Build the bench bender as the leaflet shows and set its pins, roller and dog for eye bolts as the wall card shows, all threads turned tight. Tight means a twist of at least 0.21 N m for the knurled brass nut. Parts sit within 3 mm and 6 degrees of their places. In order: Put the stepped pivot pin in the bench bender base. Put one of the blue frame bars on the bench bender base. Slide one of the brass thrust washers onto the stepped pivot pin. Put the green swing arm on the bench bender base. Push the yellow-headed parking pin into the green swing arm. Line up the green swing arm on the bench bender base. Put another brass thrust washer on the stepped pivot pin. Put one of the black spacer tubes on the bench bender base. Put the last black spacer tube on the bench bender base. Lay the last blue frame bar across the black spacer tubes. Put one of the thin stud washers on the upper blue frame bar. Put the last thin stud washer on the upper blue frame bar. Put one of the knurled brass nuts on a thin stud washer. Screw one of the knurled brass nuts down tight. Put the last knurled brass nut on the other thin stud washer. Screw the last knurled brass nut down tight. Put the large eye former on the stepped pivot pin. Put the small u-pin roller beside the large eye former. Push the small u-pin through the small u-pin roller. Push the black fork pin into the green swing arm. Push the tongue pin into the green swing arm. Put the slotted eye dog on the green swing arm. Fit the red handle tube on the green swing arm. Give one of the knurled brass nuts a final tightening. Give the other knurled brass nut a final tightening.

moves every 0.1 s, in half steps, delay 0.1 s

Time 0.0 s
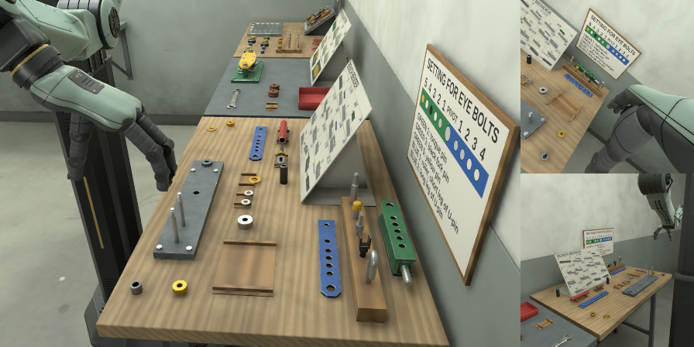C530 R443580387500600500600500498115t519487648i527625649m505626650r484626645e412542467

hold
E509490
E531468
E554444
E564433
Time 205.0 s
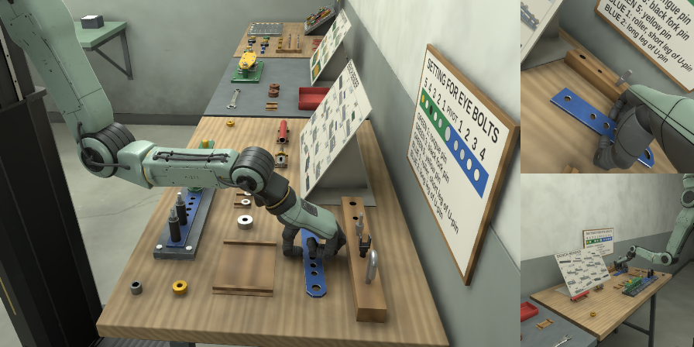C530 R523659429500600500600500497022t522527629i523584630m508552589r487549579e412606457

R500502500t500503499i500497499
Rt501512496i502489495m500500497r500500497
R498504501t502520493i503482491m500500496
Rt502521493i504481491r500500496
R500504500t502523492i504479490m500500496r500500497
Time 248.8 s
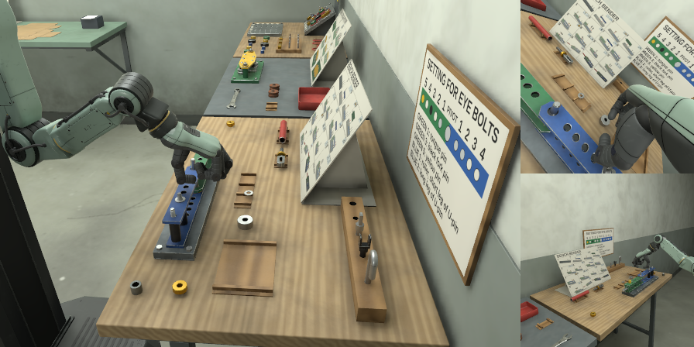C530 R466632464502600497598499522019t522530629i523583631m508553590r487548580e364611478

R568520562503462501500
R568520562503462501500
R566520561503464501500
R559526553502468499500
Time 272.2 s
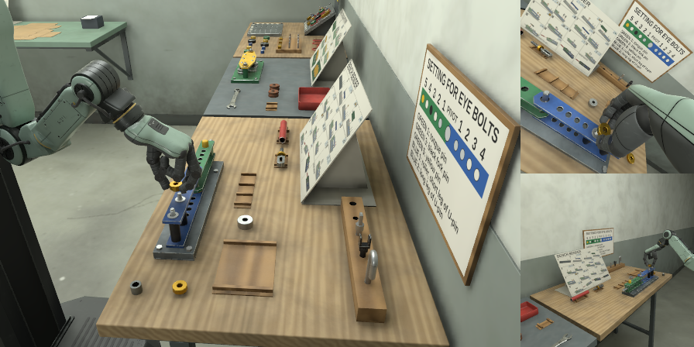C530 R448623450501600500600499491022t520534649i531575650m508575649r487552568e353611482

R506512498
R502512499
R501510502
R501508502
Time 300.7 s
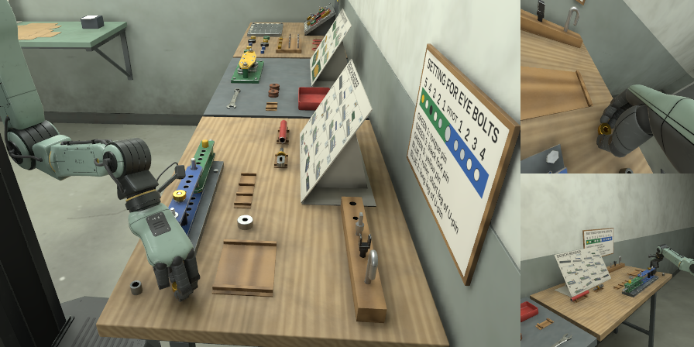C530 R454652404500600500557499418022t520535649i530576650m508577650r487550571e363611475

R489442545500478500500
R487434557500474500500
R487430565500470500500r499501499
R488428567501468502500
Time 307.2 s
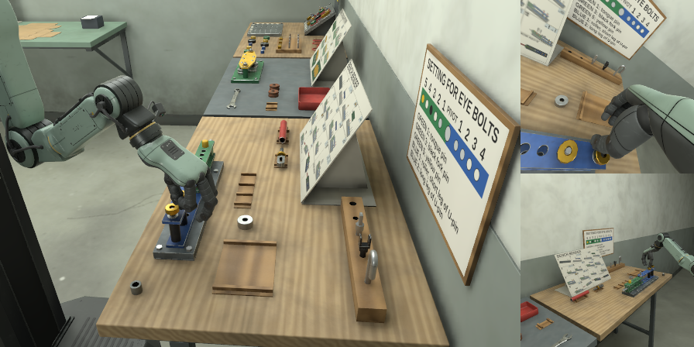C530 R458628432500600500590500457033t530533648i531585650m508585650r487549580e361611477

R474502477t486497500
R468504491t488491501
R468504506t492487502
R474502517t496485502
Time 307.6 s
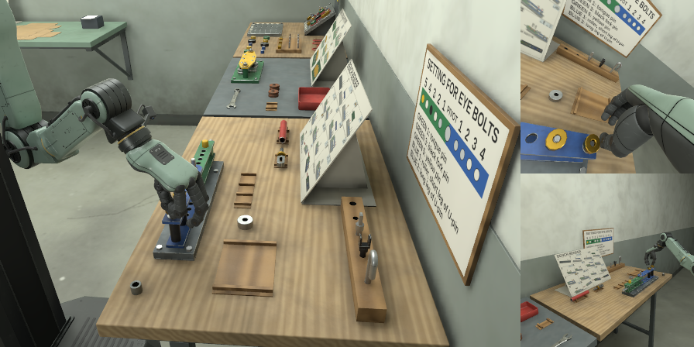C530 R453628429500600500590500457029t513537647i531585650m508585650r487549580e359611478

R484502522t501486502
R494502527t504490501
R504502526t506495501
R513500521t507499500
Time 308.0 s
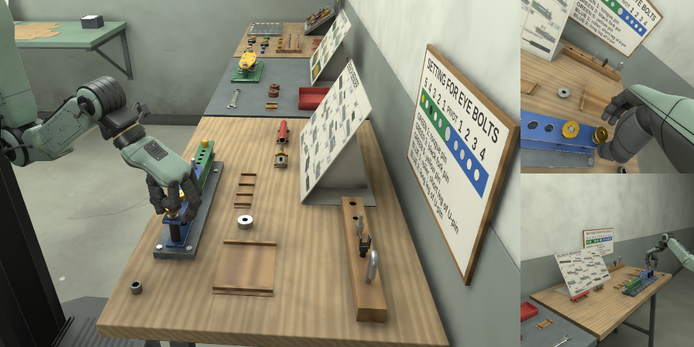C530 R451629434500600500590500457045t514521649i531585650m508585650r487549580e355611480

R521500514t506502500
R527500504t505505500
R527500493t503508500
R524500484t501510500
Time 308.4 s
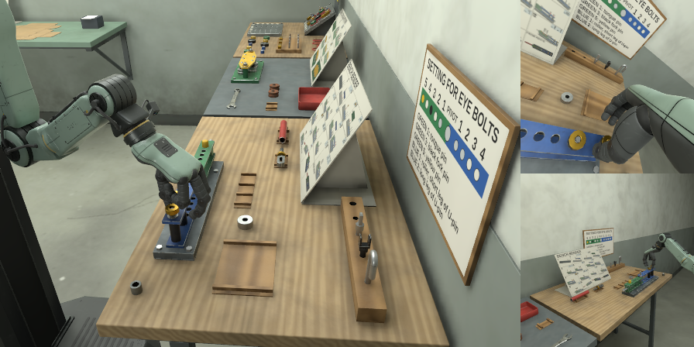C530 R455629436500600500590500457048t522518649i531585650m508585650r487549580e357611479

R516500476t498513499
R507500468t495513499
R495500466t491511498
R482502468
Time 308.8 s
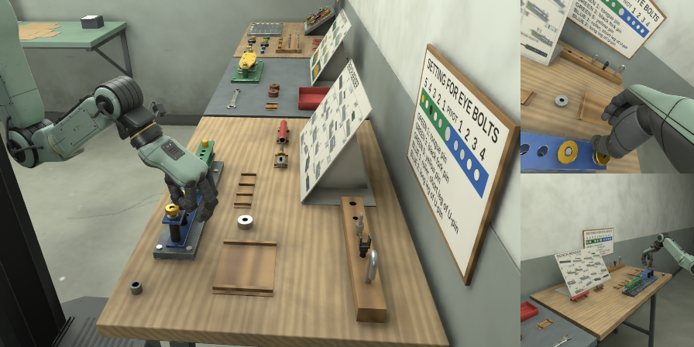C530 R458629432500600500590500457034t530532648i531585650m508585650r487549580e361611477

R472502477t487498500
R467502489t488491501
R468504506t492487502
R474504517t496485502
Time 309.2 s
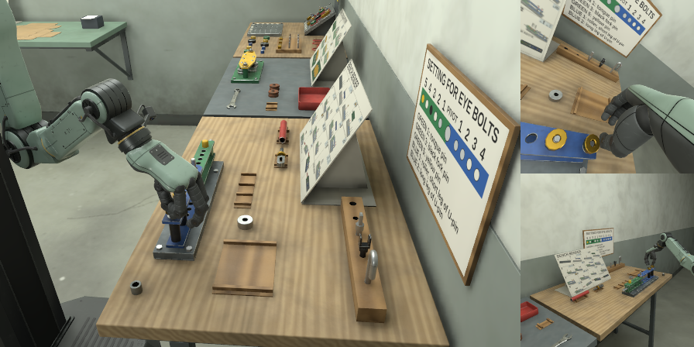C530 R453628429500600500590500457029t513537646i531585650m508585650r487549580e359611478

R484504522t501487502
R494502527t504490502
R493500525t506495501
R485500518t507499501
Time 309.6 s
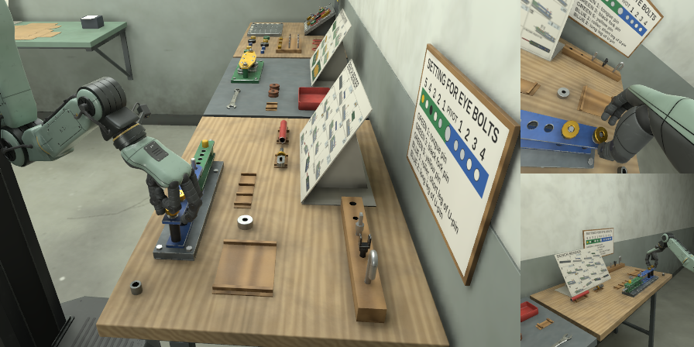C530 R450629434500600500590500457044t514522649i531585650m508585650r487549580e355611481

R482500510t505503500
R490500503t503505500
hold
Rt501503500
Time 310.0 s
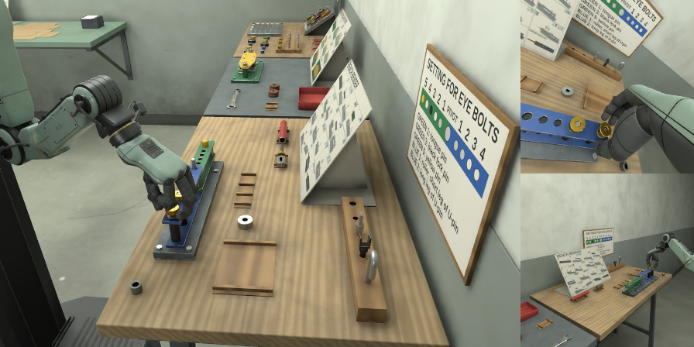C530 R448629435500600500590500457041t519525649i531585650m508585650r487549580e352611482

hold
hold
hold
R520500502
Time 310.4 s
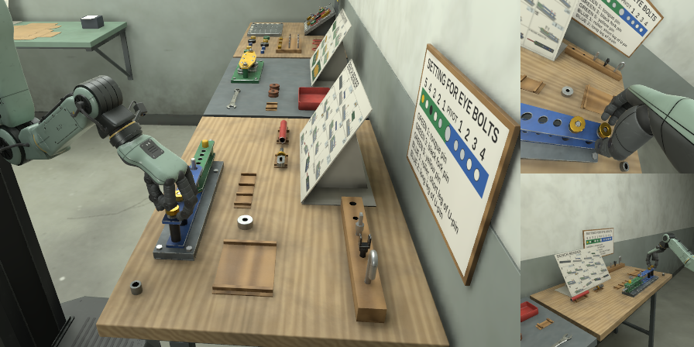C530 R448629435500600500590500457039t520527649i531585650m508585650r487549580e352611482

R539500504
R540500502
R535500497t500505499
R527500487t499510499
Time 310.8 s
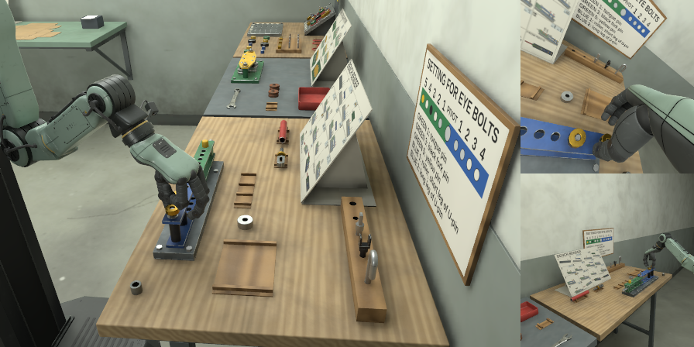C530 R455629436500600500590500457048t522518650i531585650m508585650r487549580e358611479

R520498477t497513498
R511498469t494514498
R502500466t491512498
R487500466t487506498
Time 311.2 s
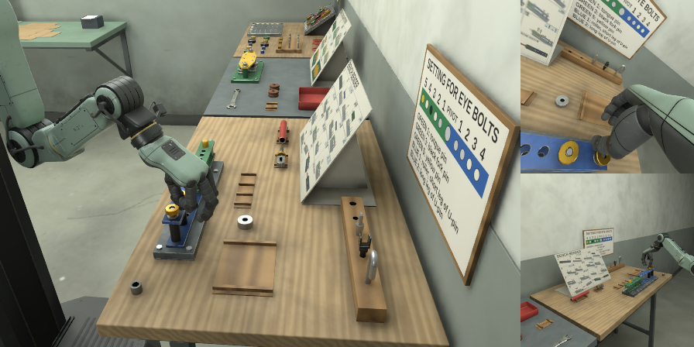C530 R459629432500600500590500457031t526535648i531585650m508585650r487549580e362611477

R477502474t488499499
R471502488t491494501
R473500502t496492501
R477500514t499492502
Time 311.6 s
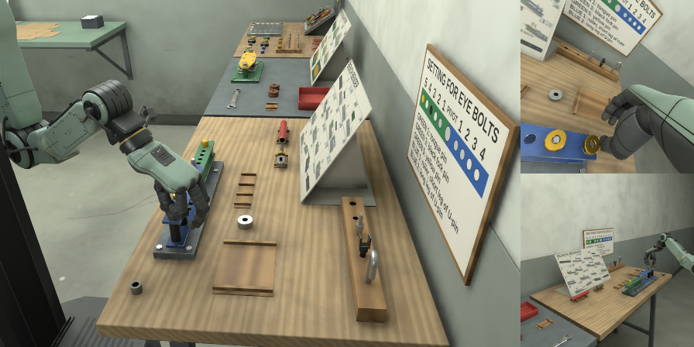C530 R453629428500600500590500457032t513534647i531585650m508585650r487549580e359611477

R483502518t502492502
R490502522t505493502
R498500528t507495501
R510500526t509498501
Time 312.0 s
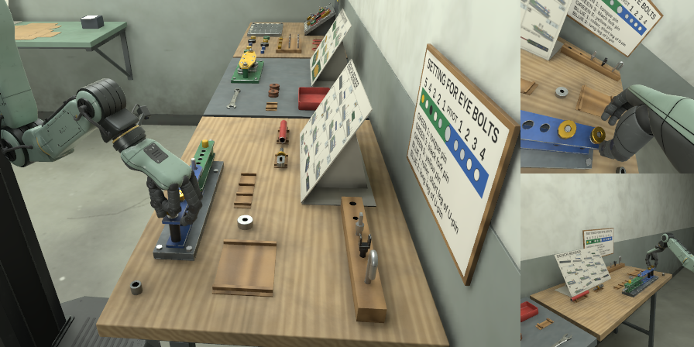C530 R451629432500600500590500457041t511525649i531585650m508585650r487549580e356611480

R521500521t510502500
R529500512t508506500
R530500501t506509499
R527498487t502511499
